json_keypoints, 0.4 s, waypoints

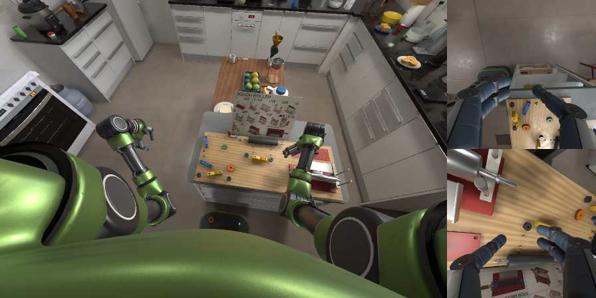R 527 -325 1042, -12 35 -93, -34 87 37, 49, tips 0 -34 145, 12 33 146, -12 33 146. L 433 439 1161, 0 0 -100, 99 -14 0, 35, tips 0 26 145, 12 -26 146, -12 -26 146. Base. Head 8 62. Camera 98 9 1825, 46 6 -88, 13 -99 0
{"right": {"points": [541.7, -366.1, 1153.1, 538.5, -354.5, 1028.8, 515.0, -294.6, 1054.3], "thumb": [0.0, -33.6, 144.9], "index": [11.5, 32.5, 146.4], "middle": [-11.5, 32.8, 146.4]}, "left": {"points": [433.2, 439.4, 1281.5, 460.3, 435.5, 1161.5, 406.0, 443.1, 1161.5], "thumb": [0.0, 26.3, 145.2], "index": [11.5, -25.7, 146.2], "middle": [-11.5, -25.6, 146.0]}, "base": [0.0, 0.0, 0.000], "head": [0.133, 1.081]}

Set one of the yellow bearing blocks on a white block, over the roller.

{"right": {"points": [544.3, -225.4, 1129.5, 563.3, -232.3, 1006.2, 500.9, -202.2, 1014.7], "thumb": [0.0, -33.8, 144.9], "index": [11.5, 32.8, 146.4], "middle": [-11.5, 32.7, 146.4]}, "left": {"points": [433.1, 439.9, 1281.4, 460.2, 435.9, 1161.4, 405.8, 443.4, 1161.4], "thumb": [0.0, 26.4, 145.2], "index": [11.5, -25.8, 146.2], "middle": [-11.5, -25.8, 146.0]}, "base": [0.0, 0.1, 0.000]}
